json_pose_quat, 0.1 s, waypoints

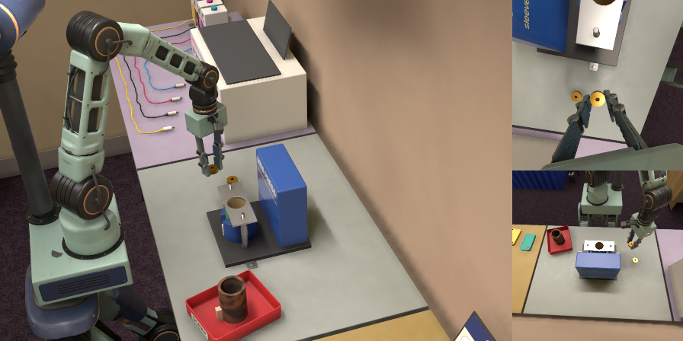R 370 206 111, 0 0 -100, -90 -43 0, 31. Base. Camera 110 -1371 1279, 19 78 -60, 96 -27 -5
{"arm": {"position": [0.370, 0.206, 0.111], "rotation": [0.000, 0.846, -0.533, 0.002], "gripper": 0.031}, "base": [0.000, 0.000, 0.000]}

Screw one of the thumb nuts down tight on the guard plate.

{"arm": {"position": [0.377, 0.172, 0.171], "rotation": [0.003, 0.962, -0.273, -0.003], "gripper": 0.000}}
